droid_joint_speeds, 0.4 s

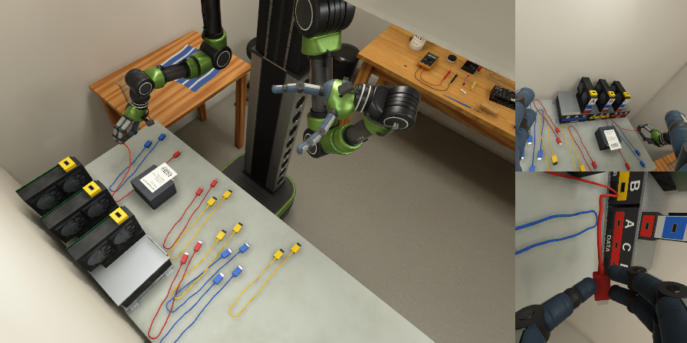R joints 5 -11 113 -3 -89 -14, 525 -246 988, 79 5 -61, 59 17 79, 10, tips 0 -13 144, 12 15 146, -12 14 146. L joints 66 19 137 132 -107 100, 368 352 1433, 81 -50 -29, -40 -85 34, 126, tips 0 75 145, 12 -74 147, -12 -74 147. Torso joints 776. Base. Camera 805 582 1934, -46 -32 -83, -65 76 7

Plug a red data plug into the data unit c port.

[0.00, 0.47, -0.58, -0.56, 0.12, -1.33, 1.00, 0.000, 0.000, 0.000, 0.000, 0.000, 0.000, 0.000, 0.000, 0.000, 0.00, 0.00, 0.00, 0.00, 0.00, 0.00, 0.00, 0.000, 0.000, 0.000, 0.000, 0.000, 0.000, 0.000, 0.000, 0.000, 0.000, 0.000, 0.000, 0.000]
